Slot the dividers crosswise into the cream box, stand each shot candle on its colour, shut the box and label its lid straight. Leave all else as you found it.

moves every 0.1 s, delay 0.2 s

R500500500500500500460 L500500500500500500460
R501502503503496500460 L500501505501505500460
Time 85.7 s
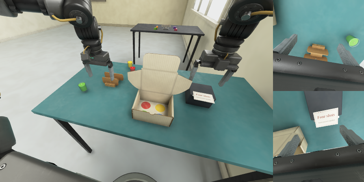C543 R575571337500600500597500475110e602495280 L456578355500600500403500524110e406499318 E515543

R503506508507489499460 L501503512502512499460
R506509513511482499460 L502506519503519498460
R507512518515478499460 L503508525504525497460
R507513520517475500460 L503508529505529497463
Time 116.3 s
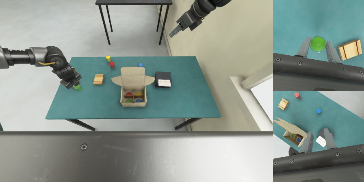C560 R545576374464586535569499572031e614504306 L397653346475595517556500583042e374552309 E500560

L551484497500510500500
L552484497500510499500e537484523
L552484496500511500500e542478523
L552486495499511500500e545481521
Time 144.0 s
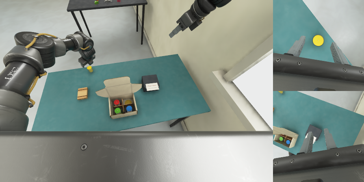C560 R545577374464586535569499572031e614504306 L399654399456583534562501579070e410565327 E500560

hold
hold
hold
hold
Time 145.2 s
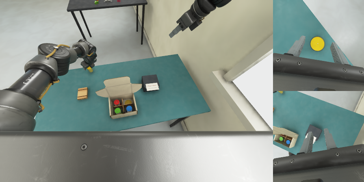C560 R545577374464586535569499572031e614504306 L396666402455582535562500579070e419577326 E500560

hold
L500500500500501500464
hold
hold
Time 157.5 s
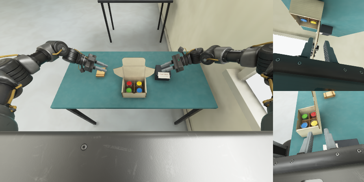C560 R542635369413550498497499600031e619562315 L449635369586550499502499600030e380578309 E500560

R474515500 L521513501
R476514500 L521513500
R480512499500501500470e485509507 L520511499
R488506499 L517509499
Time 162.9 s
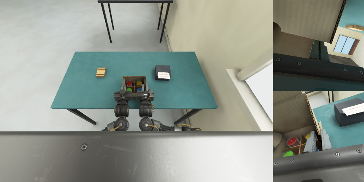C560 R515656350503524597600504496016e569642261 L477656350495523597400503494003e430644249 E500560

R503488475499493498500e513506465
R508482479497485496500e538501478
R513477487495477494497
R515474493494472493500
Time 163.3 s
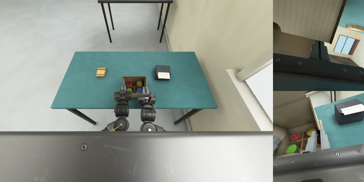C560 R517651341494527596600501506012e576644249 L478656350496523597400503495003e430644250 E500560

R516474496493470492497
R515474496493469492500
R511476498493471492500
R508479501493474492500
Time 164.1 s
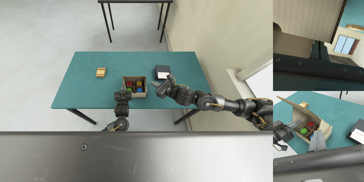C560 R523630340436549559563490577000e633595287 L477656350495523597400503494003e430644249 E500560

R494476516491470491500e487447542
R493475517491470491500e480454540
R489475516492472491500e471460540
R476480511493477493500e462468540
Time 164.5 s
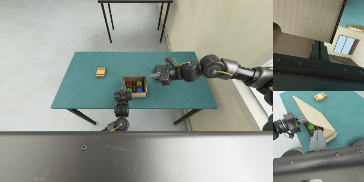C560 R521621346426563523524494597000e629573305 L477656350495523597400503494003e430644249 E500560

R462486506495484495500e455478538
R452495501497492497500e455494530
R453501497e460504522
R464505493e473505513
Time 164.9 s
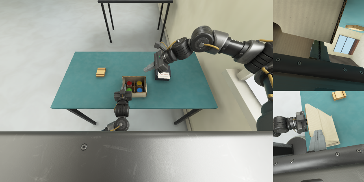C560 R507615348428569499499500600000e612564320 L477656350495523597400503494003e430644249 E500560

R479506490e485507506
R491509487501503500500e496509500
R498512485500505499500e502510497
R501513486500507498500
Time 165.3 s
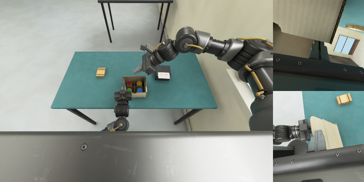C560 R496618344428570501501500600000e604567323 L477656350495523597400503494003e430644249 E500560

R501515488500508498500
R501518490500509497500 L500500501
R501522491499510497500
R501526494499512496500
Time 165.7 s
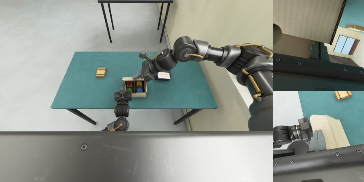C560 R496624339431572509513500599000e605572322 L477656350495524597400503495003e430644249 E500560

R500527498499513497500
R500525503500512498500
R500521506500510500500
R500518509500509501500
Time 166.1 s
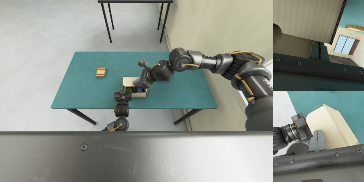C560 R496634338436574520530500595000e603579320 L477656350496524597400503495003e430644249 E500560

R500515511500508501500
R500512512500507501500
R500509512500506501500
R500507510500506500500
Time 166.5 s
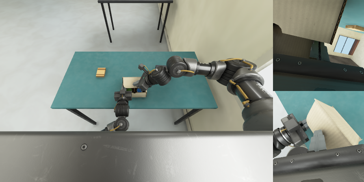C560 R496641341438573527541500591000e602585318 L477656350495524597400503495003e430644249 E500560

R500504507501504500500
R500500500501502500500
R500498496500501500500
R500498497
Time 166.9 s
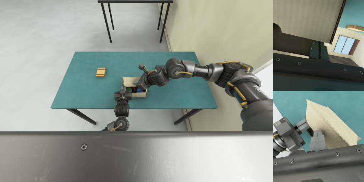C560 R496642344439573532546500589000e602587318 L477656350495524597400503495003e430644249 E500560

hold
hold
L500500499500500499513
hold
hold
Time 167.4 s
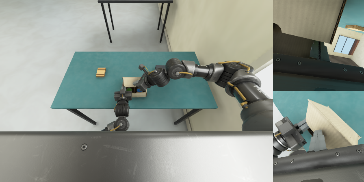C560 R496642343439573532546500589000e602587318 L477656350495524597400503494003e430644249 E500560

hold
L500499497
L501496485
L499493476500503501496
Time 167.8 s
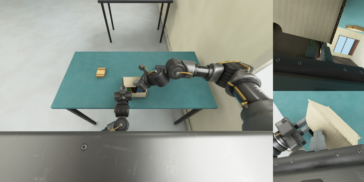C560 R496642343439573532546500589000e602587318 L477656350496524597400504495016e430644249 E500560

L495490477498513503500
L490487485496522506500
L487486494494528508500e411474523
L486487500493532508500
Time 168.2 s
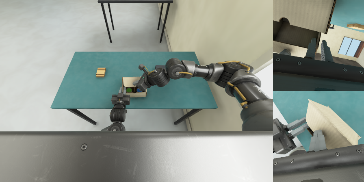C560 R496642343439573532546500589000e601587318 L476652341511527596401499511016e415642245 E500560

R499501501 L485488502493533509497
L485488502493533510500
L488488505493533509497
L492490510492533509500
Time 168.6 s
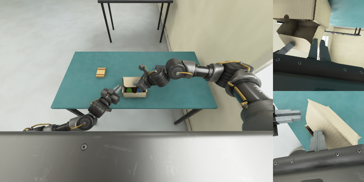C560 R496642343439573532546500589000e602587318 L471646341547539579417490555007e377619262 E500560

L498491518492533510500
L502490524492533510500
L504489527491533510500
L504488528491533510500
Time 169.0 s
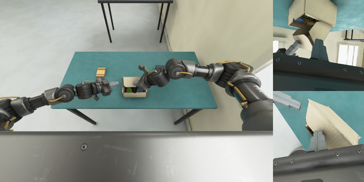C560 R496642343439573532546500589000e601587318 L470642347571553546453488587000e366595283 E500560

L504487528492533510500e536459562
L508487525493531509500
L521489520494526508500
L536493513495519506500
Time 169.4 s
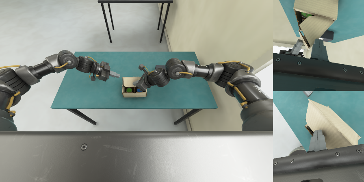C560 R496642343439573532546500589000e602587318 L472637358575566504499495600000e380579308 E500560

L548498505498510504500
L549503496
L536507489500500500500
R499501500 L521509486
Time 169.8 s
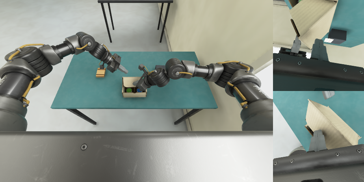C560 R496642343439573531546500589000e601587318 L489636361570570488517500598000e401575322 E500560

R499505498500501500500 L508509487
R499509496e501506497 L502509489
R499511495501502501500e502509495 L500509489
R500512495502503502500 L500510489
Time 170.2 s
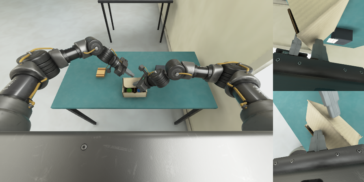C560 R496644342440573532547500588000e602588317 L495639356571570488517500599000e403579321 E500560

R500511496501503502500 L500510490
R500507498501503501500 L500507493
R500504500 L500505496
hold
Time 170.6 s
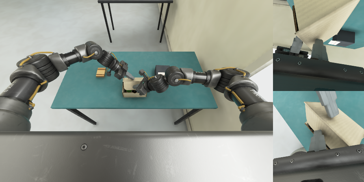C560 R496648339439571535550500587000e602593314 L495642353571570488517500599000e401581319 E500560

hold
R501501502500500501500 L500503497
R501504501501499501500 L500505496
R502507500501500501500 L500508494
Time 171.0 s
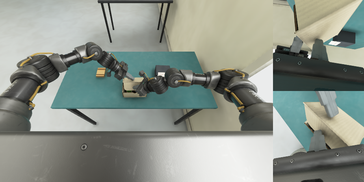C560 R496649339439571535550500586000e603594313 L495643352571570488517500599000e401582319 E500560

R503508500501501501500 L500509493
R503509499501502501500 L500510493
R502509498 L499510493
R501508498 L499509494
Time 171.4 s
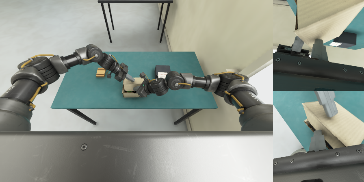C560 R496653338438570536550500586000e604597310 L496645350571569488517500599000e401584318 E500560

R501506498 L498508496
L498505497
hold
hold
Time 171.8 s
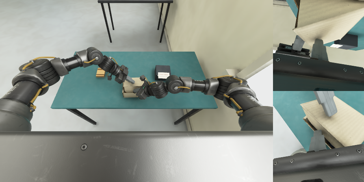C560 R496655337438569536551500586000e604600309 L496648349571569488517499599000e400585317 E500560

R508494493
R517490485501500499500
R527491483504499497500 L499504498
R534495484507497493500e526491489 L499506497
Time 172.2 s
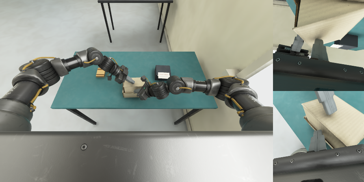C560 R500653334438570537551500586000e608599307 L496648349571569488517500599000e400585317 E500560

R541504493513496486500e526493487 L499508496
R546512504519494481500e526500479 L499509496
R546516507522493480500e527508470 L499511496
R547516508522494481500e527511464 L499512496
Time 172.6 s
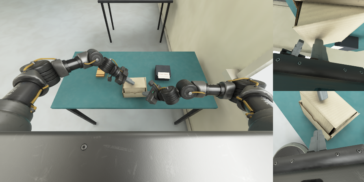C560 R516654331449572547543475587000e619597301 L495650347571569488517500599000e400587316 E500560

R544513508522495484500e523516460 L499511497
R540511510522495486500 L499511498
R539509515524494487524 L499511498
R539505524527494488500 L499510499
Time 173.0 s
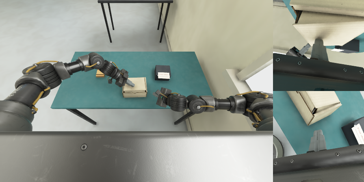C560 R535660335461565565525440576000e629602285 L495655346571570488517500599000e401589316 E500560

R541502531530494489500 L499509499
R540500534532494492500 L499508500
R539499536532494494500 L500505500
R537498535532494496500e493509497
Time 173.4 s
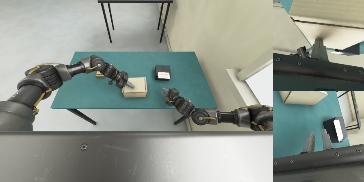C560 R552662347462540583508412546024e633606274 L495659346571570488517500599000e401591315 E500560

R533497532530494497500 L499497500500500501500
R525497524524494498500 L497487501501499504500
R517499515516496499500 L493480504502498510500e497478510
R508499506 L486484506502496519500e505469516
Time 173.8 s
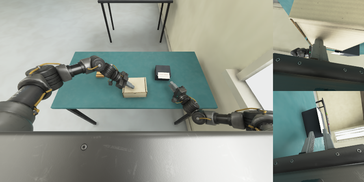C560 R566661359456506589501400507024e629611273 L494657346569571488516500599000e401590315 E500560

R502499502502500500500 L479492507503494527500
L476495508503493530500
R500501500 L475495510504493532500
L475495509504493532500e541459521
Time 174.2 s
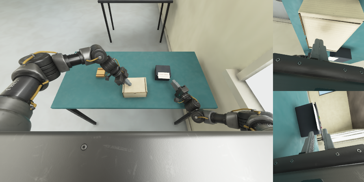C560 R568661361454500589500400500024e628612274 L487653349542591496508501600000e406577323 E500560

L477495508503493529500e546456519
L480494507503494524500e542464513
L486496504502497516500e530476507
L493498502501499508500
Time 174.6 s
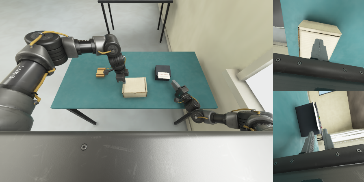C560 R568661361454500589501400500024e627612274 L477651352502600503499497600000e422561330 E500560

hold
hold
hold
R497499507
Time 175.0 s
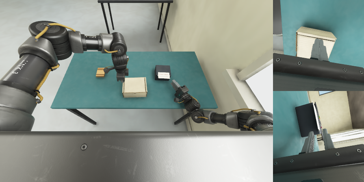C560 R568661361454500589500400500024e628612274 L475650353495600504498496600000e427558331 E500560

R493499515
R491500517500501499500
R491500516
R492499514
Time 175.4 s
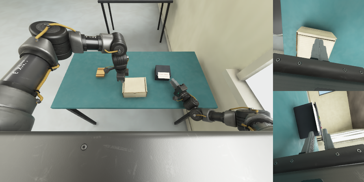C560 R566661366455500589500400500024e625613276 L475650353495600503498496600000e427558331 E500560

R494499512
R497500507
hold
hold
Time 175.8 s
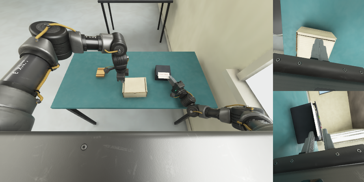C560 R563661371455500589500400500024e622614279 L475650353495600503498496600000e427558331 E500560

R500500500500500500476
hold
hold
hold
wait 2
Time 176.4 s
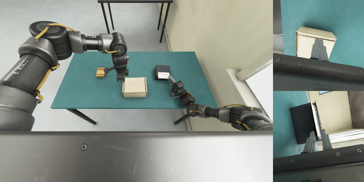C560 R563661371455500589500400500004e622614279 L475650353495600503498496600000e427558331 E500560

hold
hold
R500499499500500498500
R500498499500500496500
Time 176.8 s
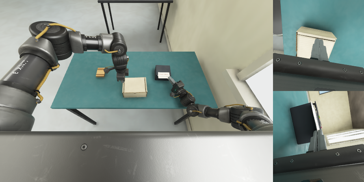C560 R563661371455500589500400500000e622614279 L475650353495600503498496600000e427558331 E500560

R500497499500500495500
R500496499500499494500
R500496499500499494500
R500495499499500494500
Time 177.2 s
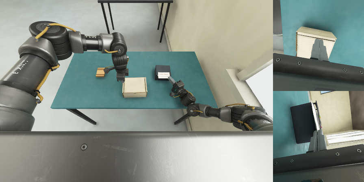C560 R563660371455503590494400500000e624612280 L475650353495600503498496600000e427558331 E500560

R499489500499500494500
R500485500500500494500e511484505
R500490500
R500496500500500499500
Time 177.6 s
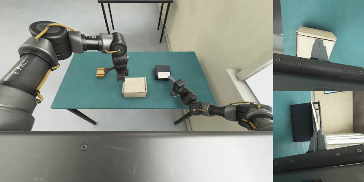C560 R563656371456508589485401501000e628607281 L475650353495600503498496600000e427558331 E500560

hold
hold
R494492493
R485485485500499500500
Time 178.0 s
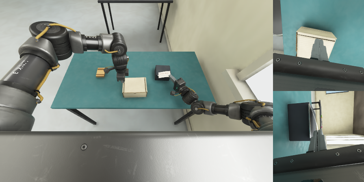C560 R563655371456509589483402501000e629606282 L475650353495600503498496600000e427558331 E500560

R470488482500498499500
R456495483499498499500
R449500484499498499500
R449501485499498499500e476517509 L501501500
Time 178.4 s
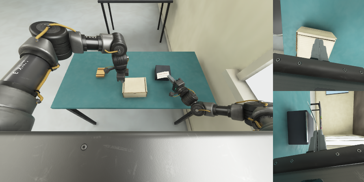C560 R554651365454509589482402501000e627607282 L475650353495600504498496600000e427558331 E500560

R448500484499497499500e474517510 L510505500500499500500e513499501
R449499484e472518508 L520510500e524499501
R449500483499497500500e470519506 L524511500500499500500e527502501
R451501484499497500500e468519505 L521510500500499500500
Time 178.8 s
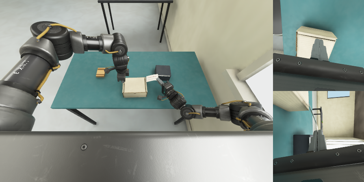C560 R533651358452511587480402502000e617615285 L478651353495600503497496600000e432558331 E500560

R452503484499497499500e467518503 L512506500
R455506486e467517502
R470512491500499499500
R487517495
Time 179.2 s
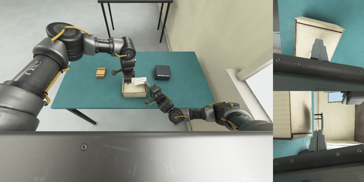C560 R511652351448513585480402502000e602623286 L485655353495600503496497600000e438559331 E500560

R497513498
hold
hold
R499500499
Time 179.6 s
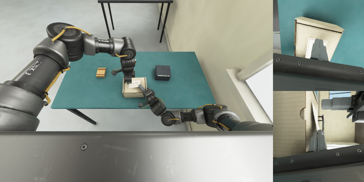C560 R506657350448513585479402502000e599625285 L485655353495600503496497600000e438559331 E500560

hold
hold
L503508500
L505516500
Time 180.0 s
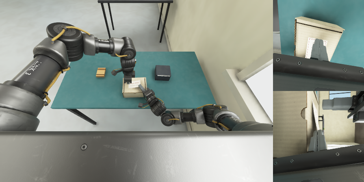C560 R506657350448513584479402502000e599625285 L485655353495600503496497600000e438559331 E500560

L504518499
L502513500
L500507500
hold
